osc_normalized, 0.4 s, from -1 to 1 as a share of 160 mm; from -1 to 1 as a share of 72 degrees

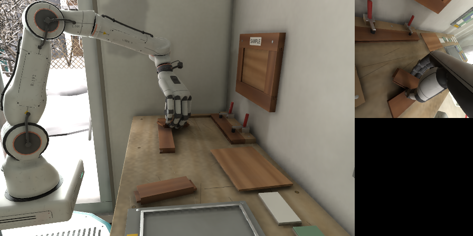R 559 128 37, -16 6 -99, 48 -87 -13, 46, tips 21 31 178, 30 98 179, 6 99 179, -18 98 173, -39 98 155. Camera 383 -781 356, 19 93 -32, 98 -20 0

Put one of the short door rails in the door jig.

[0.030, 0.005, 0.095, -0.005, -0.058, 0.038, 0.59, 0.018, 0.159, -0.062, -0.007, -0.085, -0.028, -0.001, -0.061, -0.017, 0.002, -0.012, -0.004, -0.001, 0.001, 0.000]
